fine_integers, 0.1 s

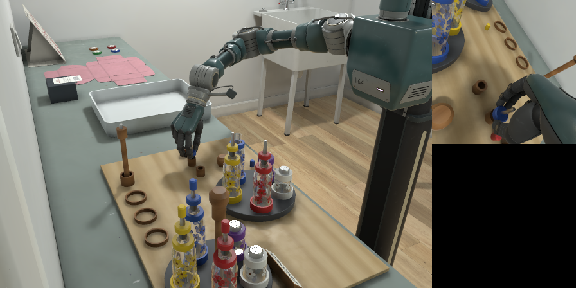R 546 -203 58, -1 0 -100, 82 57 -1, 20, tips 15 28 124, 23 63 125, 6 64 125, -10 40 62, -21 39 56. Base. Camera 930 747 621, -39 -79 -47, -90 44 0
54596,-20256,5786,-14524,-27790,64,2012,1545,2837,12358,2334,6333,12538,610,6366,12495,-973,4023,6229,-2093,3945,5610,0,0,0

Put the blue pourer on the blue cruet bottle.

54344,-19540,8829,-14514,-27784,67,512,1710,4721,11734,2169,5270,12217,582,5428,12127,-973,4021,5961,-2022,4003,5492,-4,3,0
